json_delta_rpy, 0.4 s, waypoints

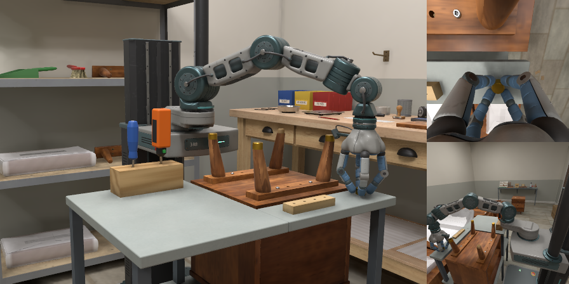R 687 201 23, -1 0 -100, 71 71 0, 24, tips 0 -21 158, 21 0 158, 0 23 158, -22 0 159. Base. Camera 1450 -780 321, -82 55 -15, 55 83 0

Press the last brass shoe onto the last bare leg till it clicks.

{"arm": {"position": {"x": -4.2, "y": -0.1, "z": 82.6}, "rotation": {"roll": 1.4, "pitch": -3.0, "yaw": 0.0}, "grip": 0.03, "thumb": {"thumb_x": 0.0, "thumb_y": 31.6, "thumb_z": -21.2}, "index": {"index_x": -44.3, "index_y": 0.0, "index_z": -35.1}, "middle": {"middle_x": 0.0, "middle_y": -45.6, "middle_z": -34.9}, "ring": {"ring_x": 44.2, "ring_y": 0.0, "ring_z": -36.0}}}
